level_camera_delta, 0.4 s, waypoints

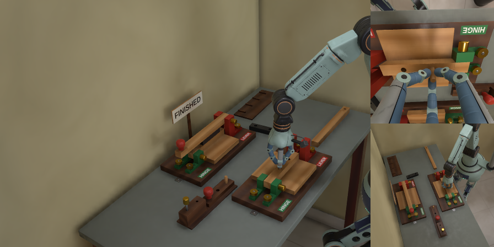R 252 1040 1367, -3 100 0, -94 -3 -34, 9, tips 0 -12 146, 12 7 147, -11 6 146. Base. Camera 1150, -5 52 85, 100 9 0

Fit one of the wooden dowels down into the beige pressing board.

R500501500500500500513t500493500i504503500m496503500 B500500500
